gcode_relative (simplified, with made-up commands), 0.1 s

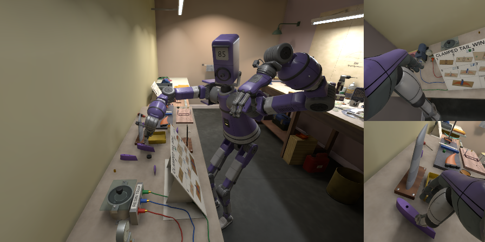R 574 -222 97, 26 -16 -95, -50 -87 1, 35, tips 15 22 124, 24 72 125, 6 72 125, -10 40 66. L 348 379 475, 0 0 -100, -100 0 0, 96, tips 15 12 123, 21 -106 124, 4 -106 125, -13 -107 122. Base. Camera 838 775 698, -44 -79 -42, -88 48 1

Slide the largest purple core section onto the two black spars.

T1 G91 G1 X0.0 Y0.0 Z0.0 A-0.6 B-1.1 C-4.5 S35.3
